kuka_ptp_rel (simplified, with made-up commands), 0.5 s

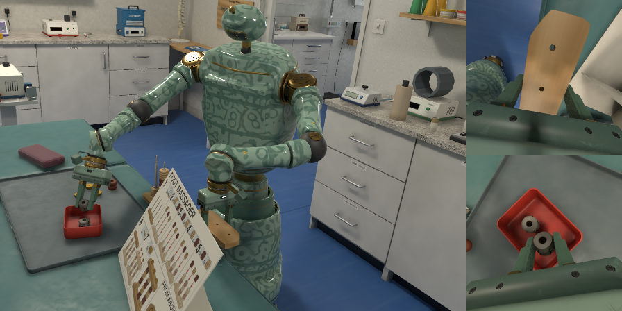R joints 70 13 -51 51 63 -71 -153, 734 -146 763, 47 16 -87, 35 -94 1, 31. L joints 78 38 -71 77 105 -108 -40, 590 261 790, 0 0 -100, 93 -36 0, 68. Torso joints 235. Base. Camera 1511 901 1463, -78 -51 -37, -57 82 8

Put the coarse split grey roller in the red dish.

R: PTP_REL {A1 -0.17, A2 -0.44, A3 -0.12, A4 -1.23, A5 -0.38, A6 1.20, A7 -0.86}
R: GRIP(26.6)
L: GRIP(63.0)
